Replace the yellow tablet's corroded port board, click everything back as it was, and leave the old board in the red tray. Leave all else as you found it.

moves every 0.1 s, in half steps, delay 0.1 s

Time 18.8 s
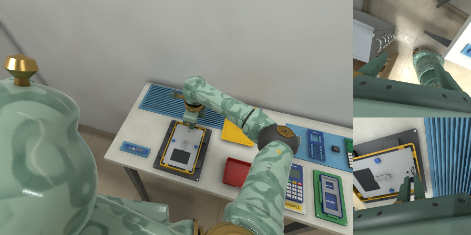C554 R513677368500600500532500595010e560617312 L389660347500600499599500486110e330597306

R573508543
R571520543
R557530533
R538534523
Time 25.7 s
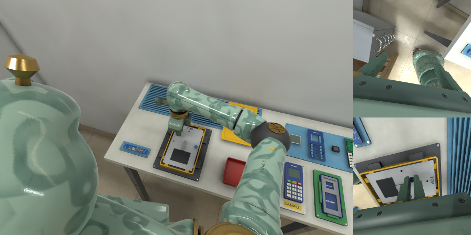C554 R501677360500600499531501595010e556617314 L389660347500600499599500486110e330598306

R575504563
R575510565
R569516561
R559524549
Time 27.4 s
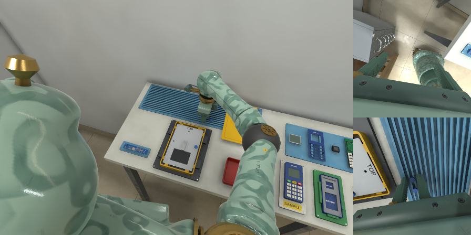C554 R526686383500600500532500595023e551621316 L389660347500600499599500486110e330598306

hold
R500488500
R498478496
R491472475
R484474446
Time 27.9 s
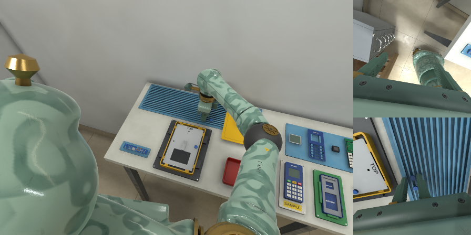C554 R526683382500600500532500595023e552620316 L389660347500600499599500486110e330598306

R477480419
R472488400
R468494394
R468500396
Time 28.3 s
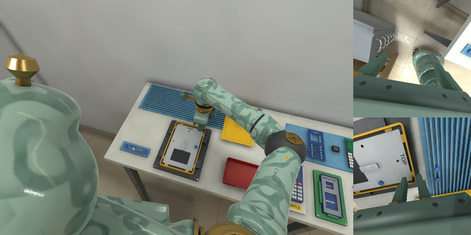C554 R521680364500600501531499595023e564619309 L389660347500600499599500486110e330598306

R472510410
R478516429
R487512460
R496504485
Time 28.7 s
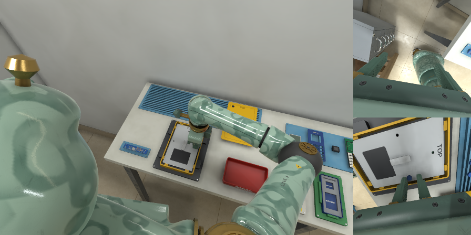C554 R515682347500600500531500595023e571619302 L389660347500600499599500486110e330598306

R500500496
hold
hold
hold
R500502500
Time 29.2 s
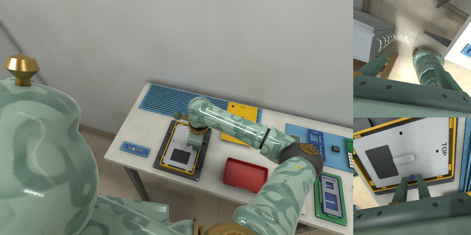C554 R515682347500600500532500595023e571620302 L389660347500600499599500486110e330598306

R500506500
R500508500
R500510500
hold
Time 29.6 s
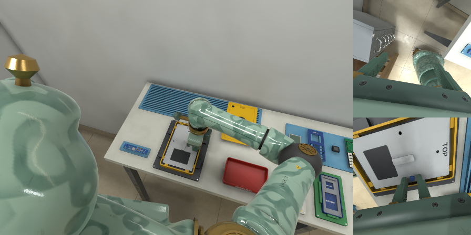C554 R515683347500600500532500595023e571620302 L389660347500600499599500486110e330598306

hold
hold
R500498500500500500478
hold
hold
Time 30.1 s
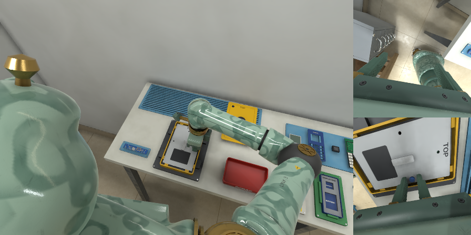C554 R515684347500600500532500595012e571621302 L389660347500600499599500486110e330598306

hold
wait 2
R500492500
R500486500
R500474500
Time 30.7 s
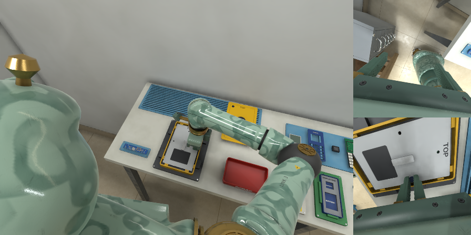C554 R515684347500600499531501595010e571621302 L389660347500600499599500486110e330598306

R502462502
R514466516
R530482536500500500500
R546490554
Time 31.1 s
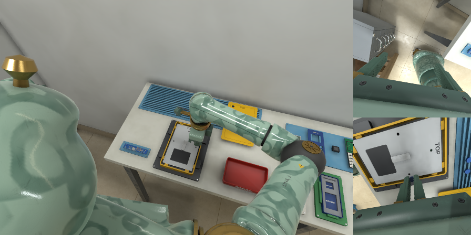C554 R517678349500600500531500595010e571618302 L389660347500600499599500486110e330597306

R555492563
R560498568
R562504570
R560510568
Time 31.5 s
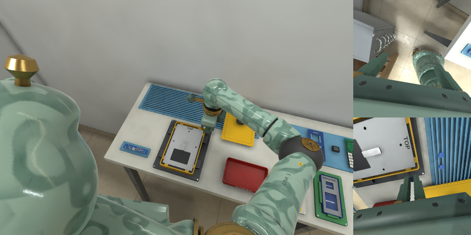C554 R529677363500600499531501595010e570616304 L389660347500600499599500486110e330597306

R557514565
R546524554
R534530538
R518528520
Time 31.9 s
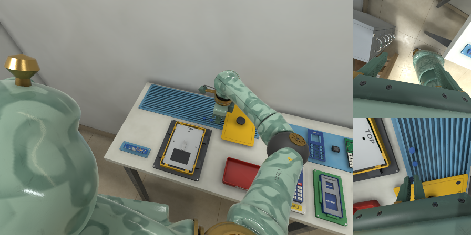C554 R540681376499600499532501595010e565618308 L389660347500600499599500486110e330597306

R505522507
R500518498
R500514498
hold
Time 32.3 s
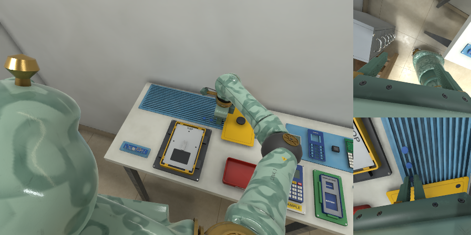C554 R542686377500600500531500595010e562621309 L389660347500600499599500486110e330597306

hold
hold
R500500498500500500513
hold
hold
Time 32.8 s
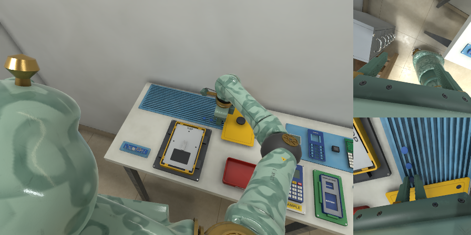C554 R542686378500600500531500595022e562621309 L389660347500600499599500486110e330598306

hold
R500494500
R500484500
R487476490500500500536
R469474476
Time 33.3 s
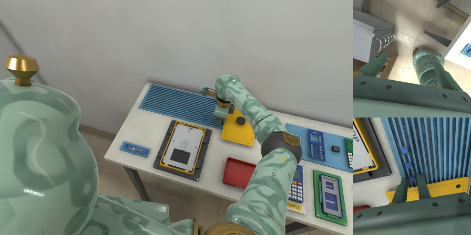C554 R542685378500600500531500595023e562620309 L389660347500600499599500486110e330598306

R449478458
R428484443e520488488
R419490436
R415494436
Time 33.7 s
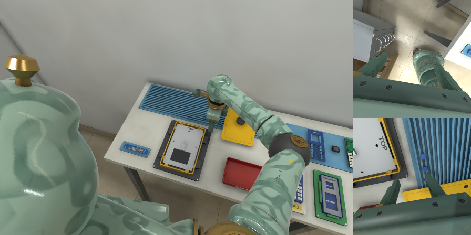C554 R531680370500600500531500595059e566618307 L389660347500600499599500486110e330598306

R417498436
R417502436
R422506440
R435512450
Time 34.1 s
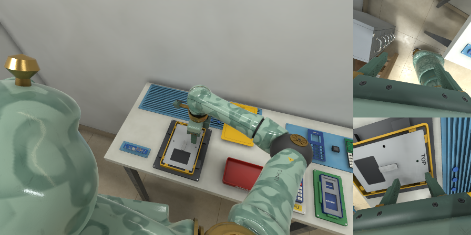C554 R513680356500600500532500595059e566618307 L389660347500600499599500486110e330598306

R456512465
R480506484
hold
hold
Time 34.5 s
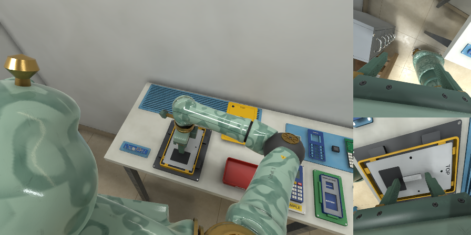C554 R503682348500600500531500595059e563620309 L389660347500600499599500486110e330598306

hold
R502502500
R502506500
R500508500
R498510500
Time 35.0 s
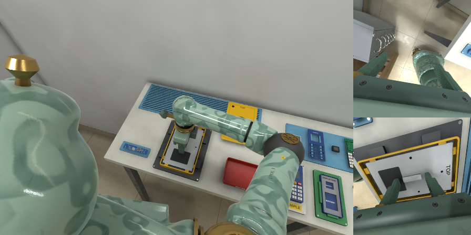C554 R504683349500600500532500595059e563620309 L389660347500600499599500486110e330598306

hold
R500502498
hold
R500500498500500500460
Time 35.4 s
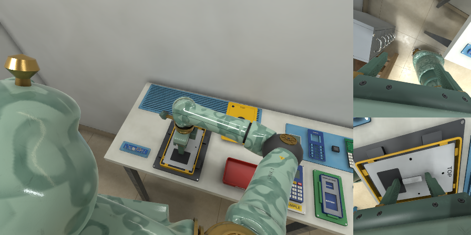C554 R503684349500600500531500595059e563621308 L389660347500600499599500486110e330598306

R500500500500500500460
R500498500500500500460
R500498500500500500490
R500500500502500500490
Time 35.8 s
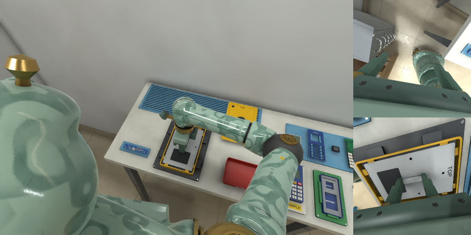C554 R503684349500600500531500595043e563621308 L389660347500600499599500486110e330598306

R500500500502500500490
R500500498500500500500
hold
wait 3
R500494500
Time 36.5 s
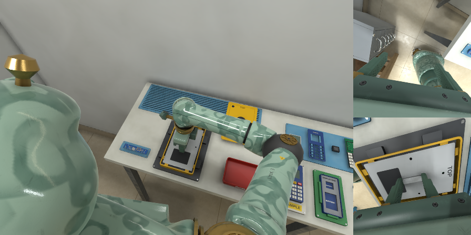C554 R503684349500600500531500595043e563621308 L389660347500600499599500486110e330598306

R500490500
R500484500
R500482504500504500500
R499480526500526500500
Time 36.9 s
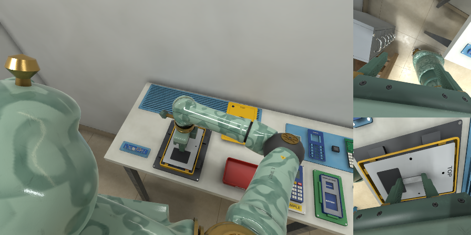C554 R503682349500600500532500595043e563620309 L389660347500600499599500486110e330598306

R498482554500552498500
R496488582500576498500
R494492598502590498500
R493496606502598500500
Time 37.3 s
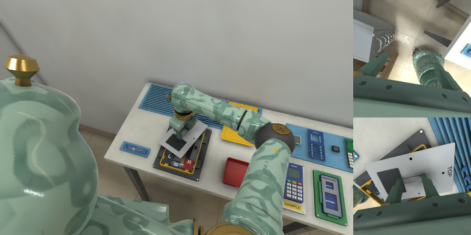C554 R503679362500600499569500573043e558616314 L389660347500600499599500486110e330598306

R494498604502596500500
R494502598502590498500
R495504592504586498500
R495508572504568498500
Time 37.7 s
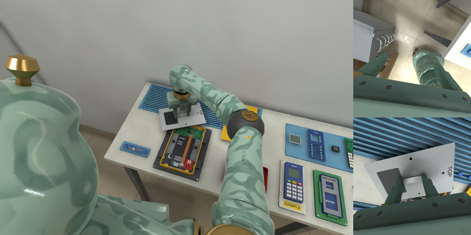C554 R502679384500600498599501512043e541614322 L389660347500600499599500486110e330598306

R499508546502544498500
R498510530502530498500
R499510526502526498500
R499508524502526500500
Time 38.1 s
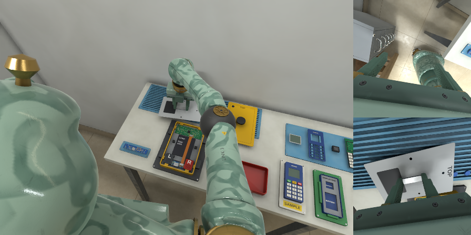C554 R501681394500600499598500478043e524614326 L389660347500600499599500486110e330598306

R501506512502518500500e424496499
R500504502e458500499
R500504498500500498500
hold
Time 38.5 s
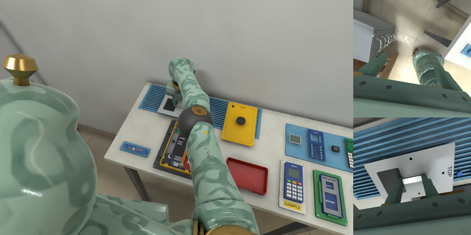C554 R501683396500600500595500468043e509613325 L389660347500600499599500486110e330597306

hold
hold
hold
R501502494e546510501
R504506484e585518500
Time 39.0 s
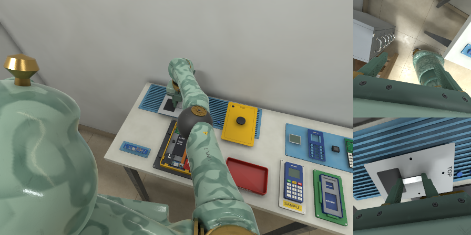C554 R501683396500600500595500468043e509613325 L389660347500600499599500486110e330597306

R506510485e563514497
R503508492e518506498
R498508498
R498506498
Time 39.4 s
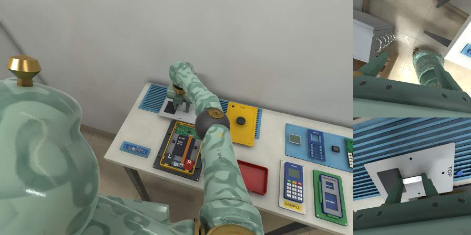C554 R501685394500600500595500468043e520616325 L389660347500600499599500486110e330598306

hold
hold
R502500500
R500500500
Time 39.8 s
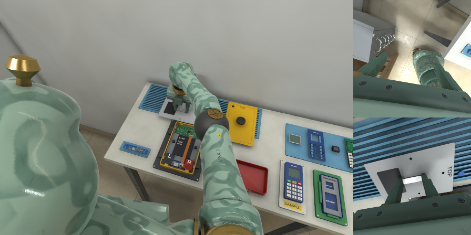C554 R501686394500600500595500468043e520616325 L389660347500600499599500486110e330598306

hold
hold
hold
R500500498500500500510
hold
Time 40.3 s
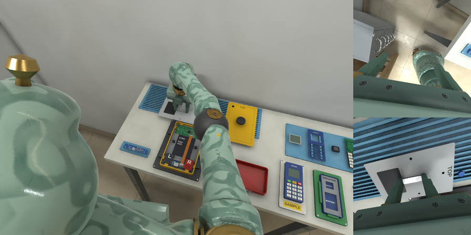C554 R501686394500600500595500468043e519616325 L389660347500600499599500486110e330598306

hold
hold
R500492500
R500482500
R506476487500500500466
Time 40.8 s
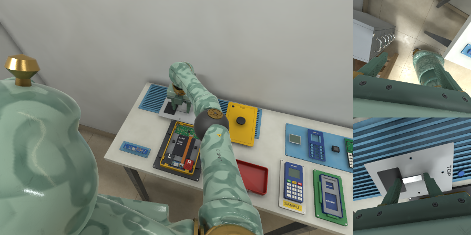C554 R501685394500600500595500468053e520616325 L389660347500600499599500486110e330598306

R510474463
R520478436
R526484414
R528492401
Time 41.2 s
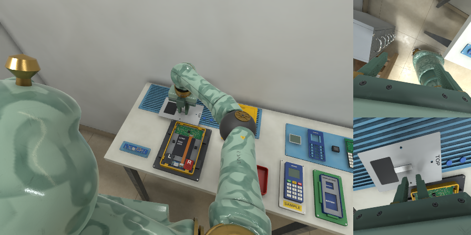C554 R504680385500600501595500468019e536616323 L389660347500600499599500486110e330598306

R528498397
R525506406
R521514422496500500500
R514514447
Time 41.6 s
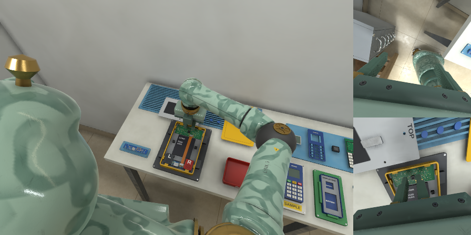C554 R510680365500600501595500469019e558616314 L389660347500600499599500486110e330598306

R505508476
hold
hold
R500498498
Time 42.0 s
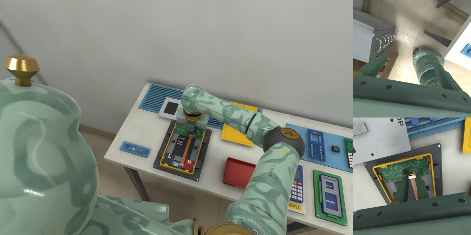C554 R511682360500600500595500468019e562617310 L389660347500600499599500486110e330598306

hold
hold
R500508500
R500516498
R500516498
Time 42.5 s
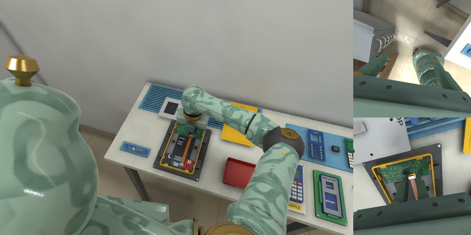C554 R511683360500600500595500469019e562617310 L389660347500600499599500486110e330598306

R500510500
R500504500
hold
R500500498500500500481
